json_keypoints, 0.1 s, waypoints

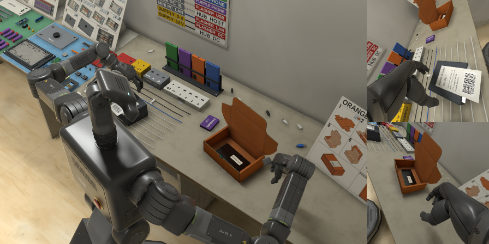R 493 -232 934, -18 18 -97, 71 71 0, 22, tips 15 21 124, 15 72 125, 6 44 74, -10 40 66, -21 39 60. L 374 530 896, 1 -1 -100, -70 71 -1, 81, tips 15 1 124, 24 -95 125, 6 -95 125, -10 -40 66, -22 -39 59. Base. Camera -350 -838 2299, 41 55 -73, 78 -63 -3
{"right": {"points": [513.9, -253.3, 1050.1, 478.2, -247.0, 933.8, 507.5, -217.6, 933.8], "thumb": [15.0, 21.4, 124.0], "index": [15.2, 72.0, 125.4], "middle": [6.0, 43.9, 74.3], "ring": [-9.7, 40.4, 66.1], "little": [-21.0, 38.8, 59.6]}, "left": {"points": [373.0, 530.9, 1015.8, 338.9, 566.0, 895.2, 409.7, 494.0, 896.5], "thumb": [14.9, 1.1, 124.4], "index": [23.7, -94.9, 125.4], "middle": [6.3, -94.9, 125.4], "ring": [-10.0, -40.2, 65.9], "little": [-21.7, -39.1, 59.5]}, "base": [0.0, 0.0, 0.000]}

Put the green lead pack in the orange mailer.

{"right": {"points": [514.1, -253.5, 1049.9, 478.3, -247.4, 933.7, 507.9, -217.6, 933.7], "thumb": [15.1, 21.4, 124.0], "index": [15.1, 72.2, 125.1], "middle": [6.5, 43.4, 74.7], "ring": [-9.8, 40.4, 65.5], "little": [-21.2, 39.3, 59.2]}, "left": {"points": [316.9, 620.6, 1012.6, 287.4, 661.3, 892.4, 346.6, 579.3, 892.7], "thumb": [14.9, 1.4, 124.2], "middle": [6.3, -95.3, 125.4], "ring": [-10.1, -40.3, 65.9], "little": [-21.3, -39.2, 59.5]}, "base": [0.0, -0.1, 0.000]}
